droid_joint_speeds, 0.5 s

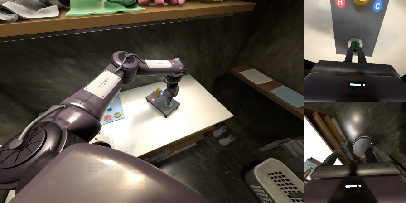R joints 157 67 -143 131 -84 23 -156, 356 -302 294, 0 0 -100, -87 -50 0, 110. L joints 92 16 -114 54 -71 15 21, 614 160 112, 0 0 -100, 94 -33 0, 14. Torso joints 819. Base. Camera 124 35 686, 56 31 -77, 48 -88 0

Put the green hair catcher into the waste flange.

[0.00, 0.00, 0.00, 0.00, 0.00, 0.00, 0.00, 0.00, -0.10, -0.05, -0.03, -0.10, 0.07, -0.02, -0.02, 1.00, 0.000, 0.000, 0.000, 0.000]
